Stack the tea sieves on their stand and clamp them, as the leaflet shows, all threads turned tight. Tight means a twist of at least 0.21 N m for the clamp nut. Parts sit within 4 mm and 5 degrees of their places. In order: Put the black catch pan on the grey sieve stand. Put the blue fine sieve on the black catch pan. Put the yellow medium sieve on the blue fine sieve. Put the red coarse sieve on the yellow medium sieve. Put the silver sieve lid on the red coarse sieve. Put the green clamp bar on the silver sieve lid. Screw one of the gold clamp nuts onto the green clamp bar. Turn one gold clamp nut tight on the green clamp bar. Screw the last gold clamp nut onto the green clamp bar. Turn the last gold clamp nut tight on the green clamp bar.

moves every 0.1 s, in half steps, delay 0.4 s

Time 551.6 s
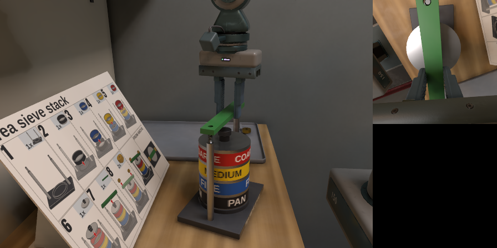C519 R525545396500600500411500545026e601447376

R500516500
R500516500
R500514500
R500512500
hold
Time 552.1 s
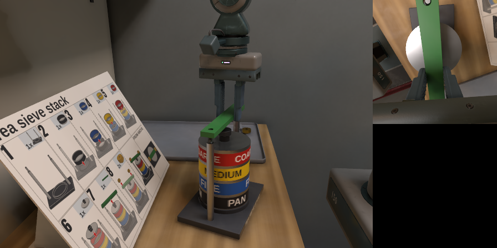C519 R525547396500600500411500545026e600448376

hold
hold
R500500500500500500519
hold
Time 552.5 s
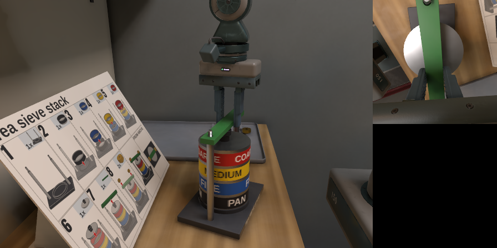C519 R525550396500600500411500545026e599448377

hold
hold
hold
hold
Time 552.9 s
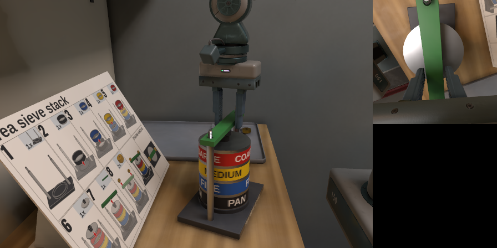C519 R525550396500600500411500545044e599448377

R502474503
R502450508
R506442522
R506450541499498498500
R505472570499496498500
R503494594
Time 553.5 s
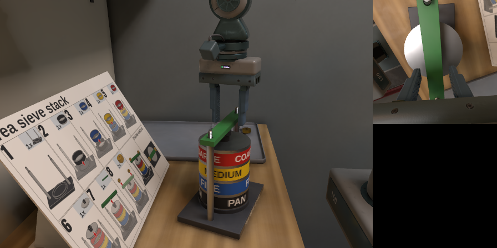C519 R525545397500600500411500545045e601447376

R501518607500496500500
R499534608
R503546606
R505550605502498499500
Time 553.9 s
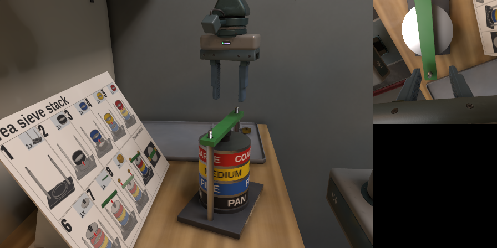C519 R527538410500600500410500543045e601447378

R506554604503496501500
R505554602
R505554602
R505554602500498500500
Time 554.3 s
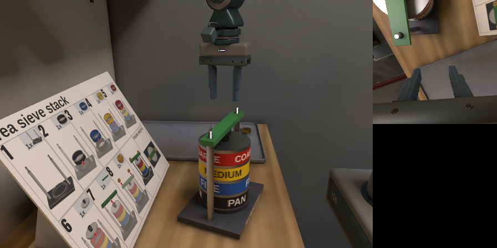C519 R527547432501600499409501541045e590450386

R505554602
R506552604502496499500
R506552604
R505552602501498502500
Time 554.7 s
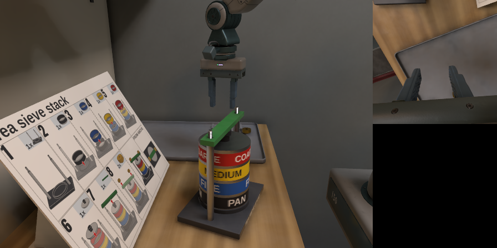C519 R528558454500600499408500540045e580455399

R505550597501498502500
R504544591
R502536573
R502526555
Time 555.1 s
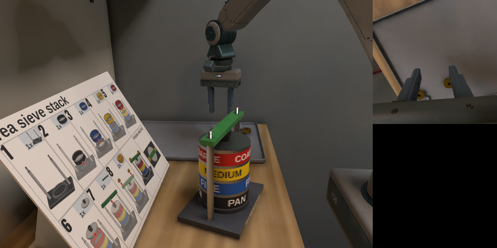C519 R529569475501600499407501538045e572465415

R502516531
R500508516
hold
hold
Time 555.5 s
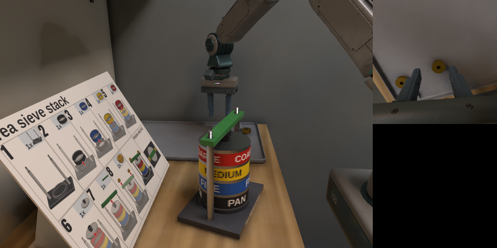C519 R530577491500600499407501537045e569474427

R500500500500498500500
hold
hold
R499520498
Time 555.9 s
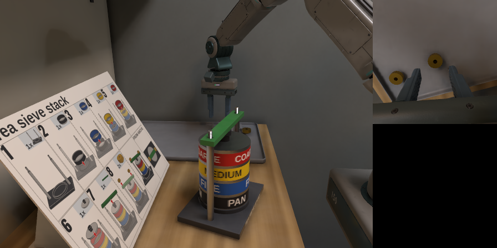C519 R530578494500600500407500537045e568476428

R498540497
R498552497
R499548498
R500542500
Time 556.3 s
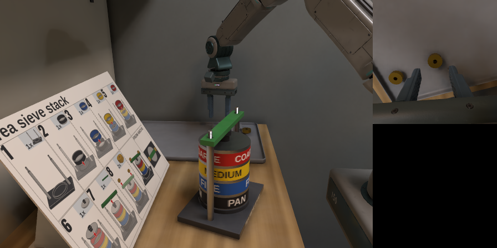C519 R530579494500600500407500536045e568476429

R500534500e487516506
R500520500
hold
hold
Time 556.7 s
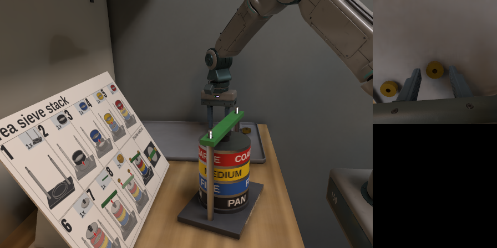C519 R530590493500600500407500536045e566480432

R500498500500500500460
R500500500500500500460
R500500500500500500460
R500500500500500500490
R500500500500500500490
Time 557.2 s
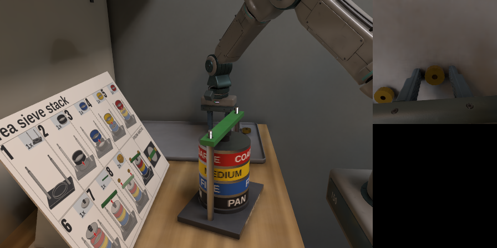C519 R530592493500600500407500536045e565482432

R500500500500500500490
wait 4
R501478495
R501454486500496500500
R501438462501490502500
R501436439500482500500
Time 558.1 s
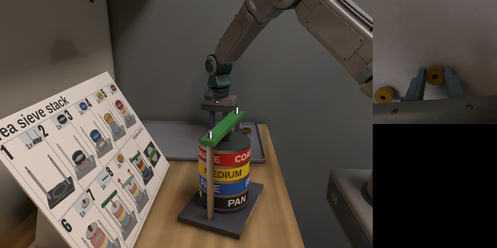C519 R530592493500600500407500536029e565482432

R503440419500478500500
R503448407500474500500
R505450404499472498500
R504446406499472498500
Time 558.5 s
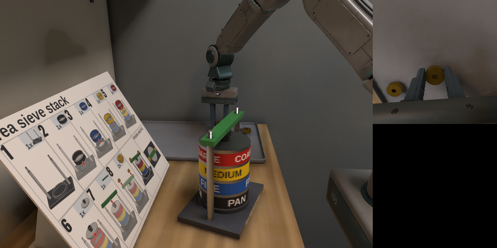C519 R530581486500600500405500530029e569473425

R505444408499472498500
R507444407498472501500
R506446405498472501500
R506446405499472498500
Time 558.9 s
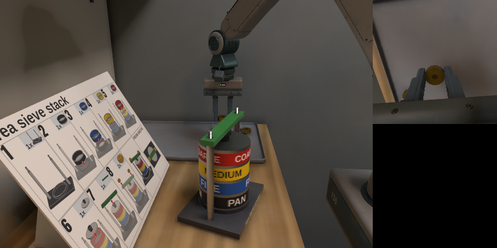C519 R531570466500600501401500511029e576461411

R505442408499470498500
R505440411497470499500
R507438411498472501500
R505440411500470500500
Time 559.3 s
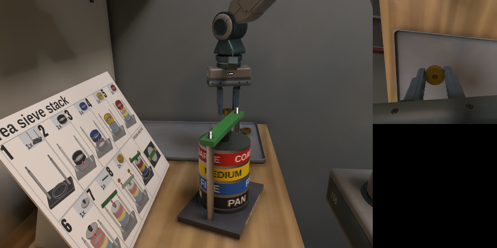C519 R532559447500600501400500490029e586453396

R504442406500470500500
R504448406499470498500
R505462411497470499500
R504478418497472499500
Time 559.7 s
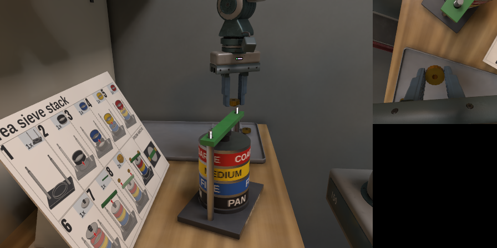C519 R533546428500600501405500469029e598448383

R502494438498478501500
R500506458500484500500
R500510477500490500500
R498508489
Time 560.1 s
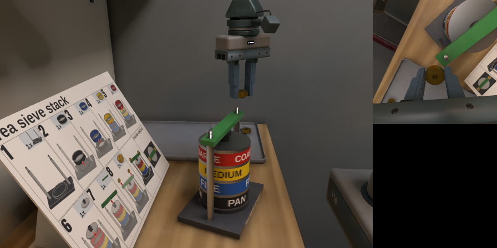C519 R534538409500600500414500449029e607447373

hold
R500502500
hold
hold
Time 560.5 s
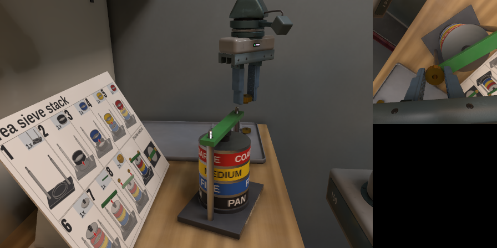C519 R535540403500600500418500442029e609447372

hold
R492500510
R486500520
R484504524
R488504519500498500500
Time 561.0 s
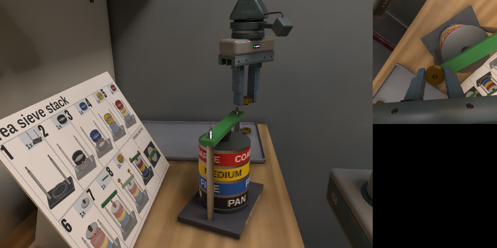C519 R535540403500600500418500442029e609447372

R493506511
R496508505500500500500
R498510501
R500510500
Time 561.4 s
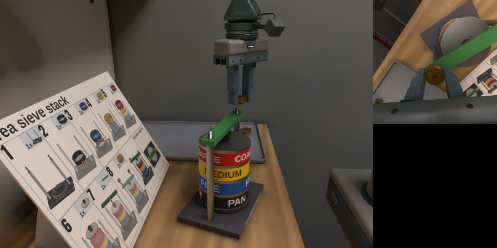C519 R532541407500600500418500442029e605447375

R500508500
R500508500
hold
hold
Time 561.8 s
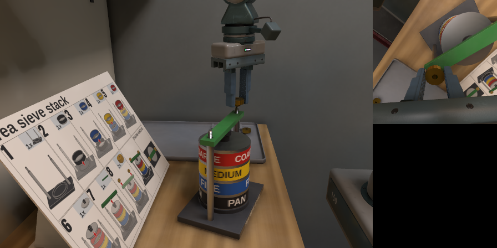C519 R531543408500600500418500442029e604447376

hold
R500502500
R500504500
R500506500
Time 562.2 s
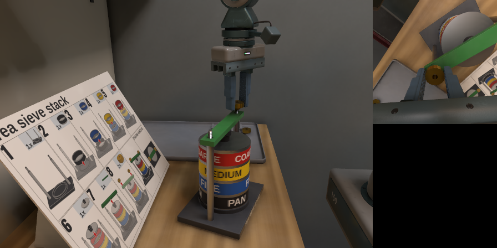C519 R531544408500600500419500442029e603447376

R500506500500508500500
R500506500500544500500
R498502501500584500500
R500502500500606500500
R500502500500610500500
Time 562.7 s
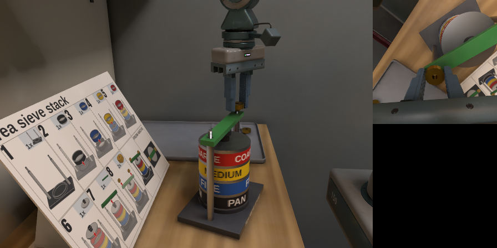C519 R531545408500600500417500444029e603447376

R501502502500610500500
R501502502500610500500
R501502502500610500500
R501502502500610500500
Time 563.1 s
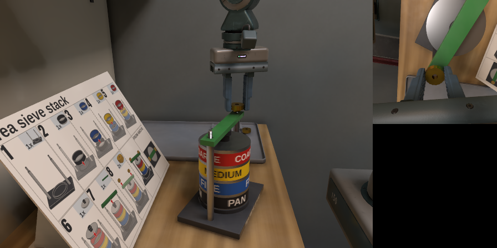C519 R531545408500600500400500509029e603447376

R503502501500612500500
R503502501500612500500
R502502499500610500500
R502500499499610498500
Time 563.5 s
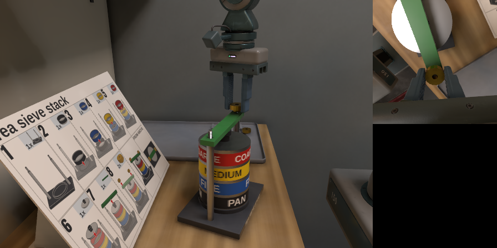C519 R531545408500600500436500577029e603447376

R502500499499610498500
R502500499500610500500
R502500499498610501500
R502500499498610501500
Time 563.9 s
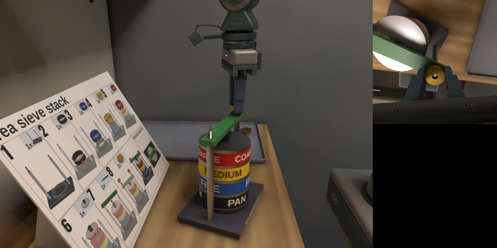C519 R531545408500600500512500599029e603447376

R502500499500612500500
R501500497497612499500
R501500497498610501500
R501500497500610500500
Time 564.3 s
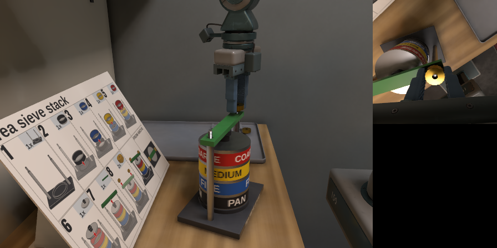C519 R531545408500600500579500561029e603447376

R501500497500610500500
R500500496498610501500
R500500496498610501500
R498500497498610501500
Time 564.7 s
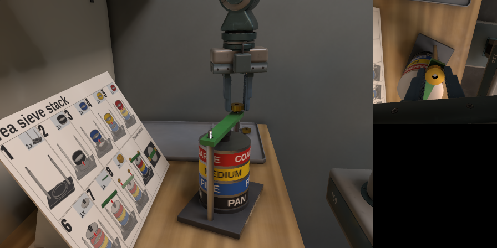C519 R531545408500600501599500486029e603447376

R498500497498610501500
R498500497500604500500
R499500498500566500500
R499500498498526501500
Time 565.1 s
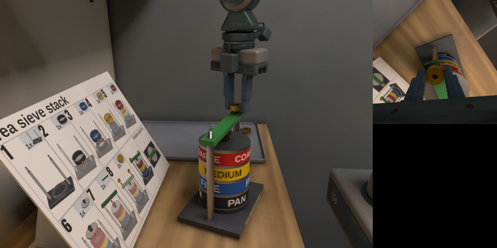C519 R531545408500600500559500419029e603447376

hold
hold
R499500498500498500511
hold
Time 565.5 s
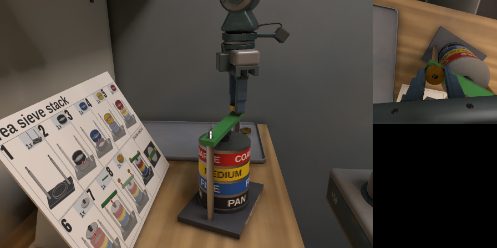C519 R531545408500600500513500401029e603447376

hold
hold
R500500500500494500500
R500500500500456500500
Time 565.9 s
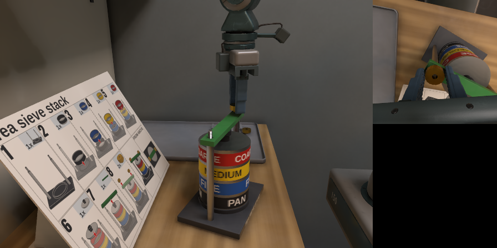C519 R531545408500600500513500401040e603447376

R500500500500414500500
R501500502500394500500
R501500502500390500500
R500500500500390500500
R500498500500388500500
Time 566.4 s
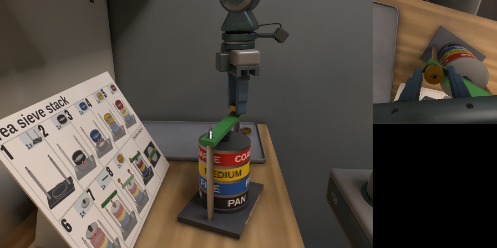C519 R531545408500600500534500406040e603447376

R500498500500388500500
R500500500500390500500
R500500500500390500500
R500500500500388500500
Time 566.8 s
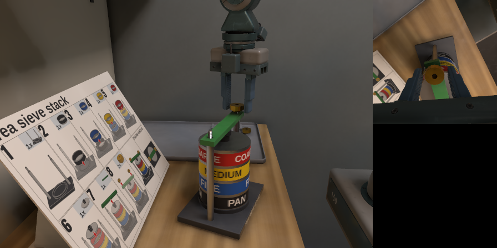C519 R531545408500600500591500458040e603447376

R500500500500388500500
R500500500500390500500
R501500502500390500500
R501500502500390500500
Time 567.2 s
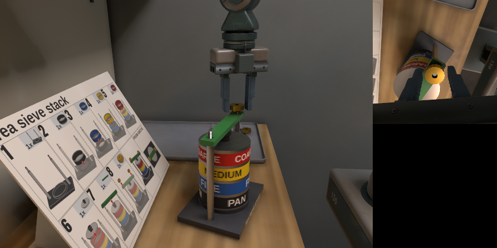C519 R531545408500600500593500537040e603447376

R500500500500388500500
R500500500500388500500
R500498500501390502500
R500498500501390502500
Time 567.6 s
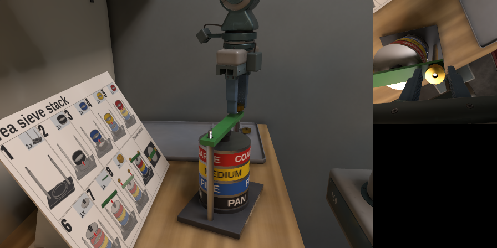C519 R531545408500600500538500593040e603447376

R500500500500390500500
R500500500500388500500
R500500500500388500500
R500500500501390502500
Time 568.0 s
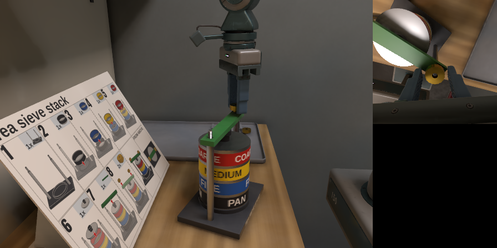C519 R531545408500600500459500591040e603447376

R500500500501390502500
R501500502500390500500
R501500502500388500500
R500500500500396500500
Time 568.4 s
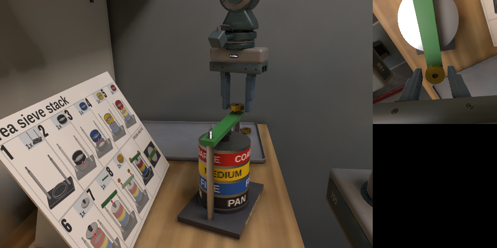C519 R531545408500600500406500534040e603447376

R500500500500434500500
R500498500500474500500
R500500500
R500500500500500500460
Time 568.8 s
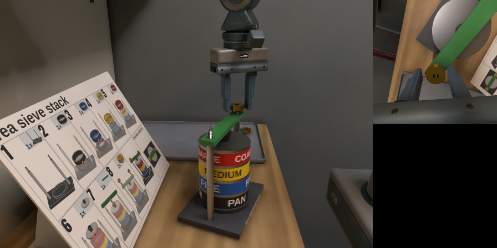C519 R531545408500600500410500456040e603447377

hold
hold
hold
R501500502500508500500
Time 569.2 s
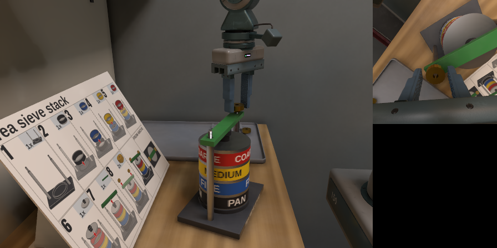C519 R531545408500600500421500439038e603447377

R501500502500546500500
R501500502500586500500
R501500502500608500500
R501500502500612500500
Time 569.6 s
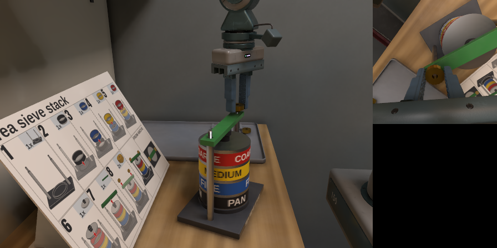C519 R531545408500600500420500440029e603447377

R503500501500612500500
R503500501500612500500
R503500501499612498500
R503500501499612498500
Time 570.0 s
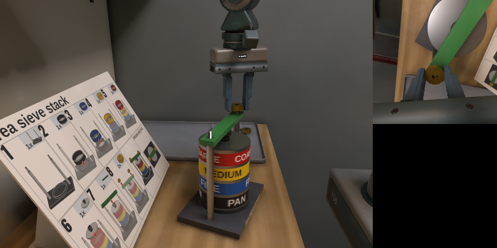C519 R531545408500600500400500505029e603447376

R503500501499612498500
R503500501499612498500
R503500501499614498500
R503500501499614498500
